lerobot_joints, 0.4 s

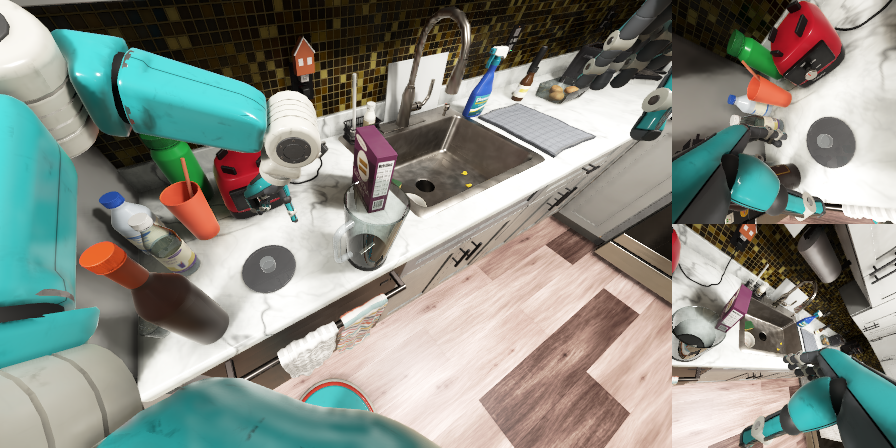R joints 131 44 -77 109 -84 103 -114, 300 -106 431, 0 0 -100, 100 0 0, 63, tips 10 -8 81, 14 69 82, 3 70 83, -8 70 80, -19 69 68. L joints 123 43 -128 112 92 -92 139, 310 190 211, -15 -15 -98, -17 -97 17, 60, tips 10 4 82, 15 -66 83, 4 -66 83, -7 -26 44, -14 -26 39. Torso joints 486. Camera 100 22 492, 60 18 -78, 29 -96 0
{"right_j1.pos": 130.7, "right_j2.pos": 44.0, "right_j3.pos": -77.3, "right_j4.pos": 109.2, "right_j5.pos": -84.4, "right_j6.pos": 102.6, "right_j7.pos": -114.0, "right_grip.pos": 100, "right_thumb_x.pos": 9.8, "right_thumb_y.pos": -7.6, "right_thumb_z.pos": 81.3, "right_index_x.pos": 13.9, "right_index_y.pos": 69.4, "right_index_z.pos": 82.1, "right_middle_x.pos": 2.6, "right_middle_y.pos": 69.8, "right_middle_z.pos": 82.7, "right_ring_x.pos": -8.3, "right_ring_y.pos": 70.1, "right_ring_z.pos": 80.3, "right_little_x.pos": -18.6, "right_little_y.pos": 68.6, "right_little_z.pos": 67.6, "left_j1.pos": 122.6, "left_j2.pos": 43.2, "left_j3.pos": -128.0, "left_j4.pos": 112.5, "left_j5.pos": 92.1, "left_j6.pos": -92.2, "left_j7.pos": 138.6, "left_grip.pos": 94, "left_thumb_x.pos": 9.9, "left_thumb_y.pos": 3.8, "left_thumb_z.pos": 81.9, "left_index_x.pos": 15.4, "left_index_y.pos": -66.1, "left_index_z.pos": 83.0, "left_middle_x.pos": 4.2, "left_middle_y.pos": -65.7, "left_middle_z.pos": 82.8, "left_ring_x.pos": -6.6, "left_ring_y.pos": -26.3, "left_ring_z.pos": 43.9, "left_little_x.pos": -13.7, "left_little_y.pos": -25.8, "left_little_z.pos": 39.2, "t1.pos": 486.2}

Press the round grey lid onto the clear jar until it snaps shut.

{"right_j1.pos": 130.6, "right_j2.pos": 43.8, "right_j3.pos": -77.1, "right_j4.pos": 108.9, "right_j5.pos": -84.4, "right_j6.pos": 102.8, "right_j7.pos": -114.2, "right_grip.pos": 100, "right_thumb_x.pos": 9.8, "right_thumb_y.pos": -7.6, "right_thumb_z.pos": 81.3, "right_index_x.pos": 13.9, "right_index_y.pos": 69.4, "right_index_z.pos": 82.1, "right_middle_x.pos": 2.6, "right_middle_y.pos": 69.8, "right_middle_z.pos": 82.7, "right_ring_x.pos": -8.3, "right_ring_y.pos": 70.0, "right_ring_z.pos": 80.3, "right_little_x.pos": -18.6, "right_little_y.pos": 68.6, "right_little_z.pos": 67.6, "left_j1.pos": 101.6, "left_j2.pos": 49.4, "left_j3.pos": -125.9, "left_j4.pos": 111.2, "left_j5.pos": 70.5, "left_j6.pos": -94.4, "left_j7.pos": 156.4, "left_grip.pos": 94, "left_thumb_x.pos": 10.0, "left_thumb_y.pos": 4.0, "left_thumb_z.pos": 81.9, "left_index_x.pos": 15.3, "left_index_y.pos": -66.1, "left_index_z.pos": 82.5, "left_middle_x.pos": 4.2, "left_middle_y.pos": -65.7, "left_middle_z.pos": 82.3, "left_ring_x.pos": -5.9, "left_ring_y.pos": -26.4, "left_ring_z.pos": 43.9, "left_little_x.pos": -13.4, "left_little_y.pos": -25.8, "left_little_z.pos": 39.2, "t1.pos": 485.3}
